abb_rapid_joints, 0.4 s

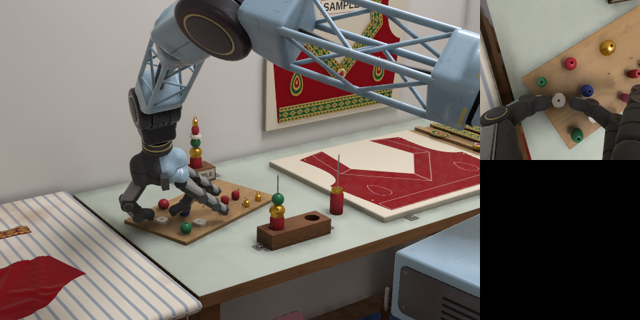R joints -25 73 -41 70 42 37 95, 954 -10 26, 25 -21 -95, -42 -90 9, 30, tips 0 -28 158, 30 124 157, 0 25 160, -30 124 157. Torso joints 578. Camera -307 873 696, 71 -62 -34, -66 -76 0
MoveAbsJ [-24.7,73.1,-41.1,69.8,42.1,37.0,95.4], vmax, fine, tool0;
g_MoveTo 29.6;
Set_thumb [0.0,-27.7,157.8];
Set_index [30.3,124.4,157.3];
Set_middle [0.0,25.2,160.2];
Set_ring [-30.3,124.4,157.3];
Set_torso [577.7];

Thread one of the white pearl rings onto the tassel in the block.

MoveAbsJ [-24.7,73.6,-40.7,69.9,42.3,36.3,95.3], vmax, fine, tool0;
g_MoveTo 27.5;
Set_thumb [0.0,-25.7,157.8];
Set_index [30.3,123.9,158.0];
Set_middle [0.0,23.2,160.2];
Set_ring [-30.3,123.9,158.0];
